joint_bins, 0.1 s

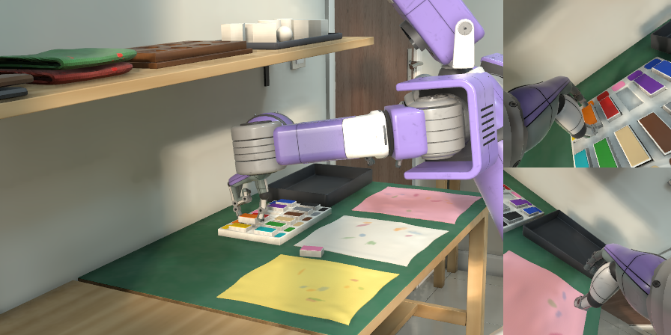R joints 138 99 -107 128 -112 57 -148, 434 -372 87, 0 0 -100, 100 5 0, 61, tips 15 9 125, 24 85 125, 6 85 125, -10 40 66. L joints 117 34 -95 106 46 -76 82, 576 68 39, 0 0 -100, -100 -5 0, 26, tips 15 -19 124, 15 -75 125, 6 -45 63, -10 -42 56. Torso joints 317. Base. Camera -378 1435 544, 55 -80 -23, -83 -56 -3

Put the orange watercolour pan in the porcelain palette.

128 128 128 128 128 128 128 163 128 128 128 128 128 128 128 128 128 128 128 128 128 128 128 128 128 128 128 29 128 128 128 128 128 128 128 128 128 128 128 128 128 128 128 128
